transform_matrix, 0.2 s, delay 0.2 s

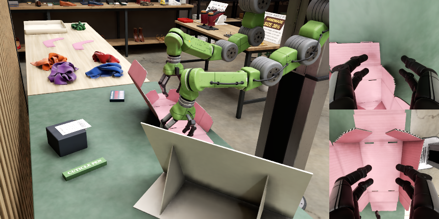R 525 -183 106, 0 2 -100, -99 14 0, 54, tips 18 -35 146, 18 35 147, -18 35 146, -18 -35 146. L 653 80 50, 9 -24 -97, 98 -14 12, 75, tips 18 46 147, 18 -45 147, -18 -45 147, -18 45 147. Base. Camera 1179 935 637, -43 -79 -43, -88 47 4
right matrix: -0.142 -0.990 0.003 0.525 -0.990 0.142 0.020 -0.183 -0.021 0.000 -1.000 0.106; gripper: 0.054; thumb: 0.018 -0.035 0.146; index: 0.018 0.035 0.147; middle: -0.018 0.035 0.146; ring: -0.018 -0.035 0.146
left matrix: 0.165 0.982 0.087 0.653 0.961 -0.140 -0.239 0.080 -0.223 0.123 -0.967 0.050; gripper: 0.075; thumb: 0.018 0.046 0.147; index: 0.018 -0.045 0.147; middle: -0.018 -0.045 0.147; ring: -0.018 0.045 0.147
base: 0.000 0.000 0.000

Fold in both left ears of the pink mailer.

right matrix: -0.142 -0.990 0.002 0.525 -0.990 0.142 0.020 -0.183 -0.020 0.001 -1.000 0.043; middle: -0.018 0.036 0.146
left matrix: 0.165 0.983 0.085 0.645 0.961 -0.140 -0.240 0.057 -0.224 0.122 -0.967 0.030; middle: -0.018 -0.046 0.147
